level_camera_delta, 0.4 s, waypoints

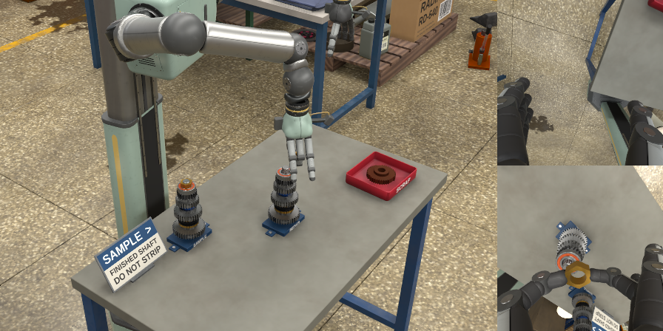R 122 999 1514, 0 100 0, 20 0 -98, 22, tips 0 -23 128, 23 89 140, 0 17 130, -23 79 145. L 300 943 2132, -1 100 0, -43 0 -91, 126, tips 0 76 145, 23 -74 147, 0 -74 147, -23 -74 147. Base. Camera 2048, 0 56 83, 100 0 0

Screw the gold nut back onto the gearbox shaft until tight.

R479520516501479501486t500513494i500500500m500479487r500500500 L500500500 B500500500
